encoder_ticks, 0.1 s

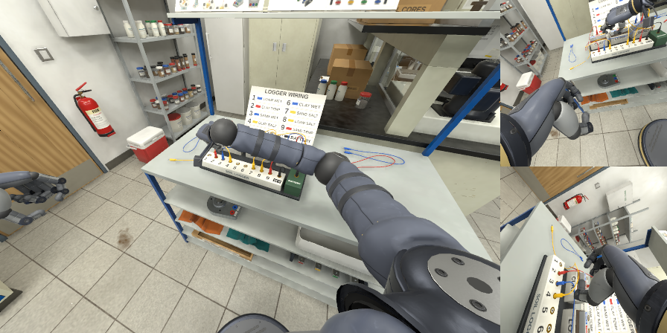R joints 70 29 -64 97 26 -72 23, 677 -102 196, 45 -28 -85, 81 53 26, 15, tips 17 26 106, 17 68 108, 7 44 74, -10 40 66, -21 39 60. L joints 98 76 -87 102 115 -63 0, 499 298 244, -17 -30 -94, -86 51 -1, 14, tips 17 -27 107, 17 -68 108, 6 -43 74, -10 -41 66, -21 -39 60. Torso joints 712. Base. Head -22 42. Camera 127 -31 570, 69 -28 -67, -38 -92 0
2841,2376,1317,3152,2345,1232,2306,15,17,26,106,17,68,108,7,44,74,-10,40,66,-21,39,60,3164,2914,1054,3213,3354,1328,2045,14,17,-27,107,17,-68,108,6,-43,74,-10,-41,66,-21,-39,60,712,0,0,2048,1794,2527

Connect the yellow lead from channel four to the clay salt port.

2838,2333,1337,3121,2343,1178,2375,15,17,26,106,17,68,108,7,44,73,-10,40,66,-21,39,59,3164,2914,1054,3213,3354,1328,2044,14,18,-27,107,17,-68,108,6,-43,74,-10,-41,66,-21,-39,60,712,0,0,2048,1796,2527
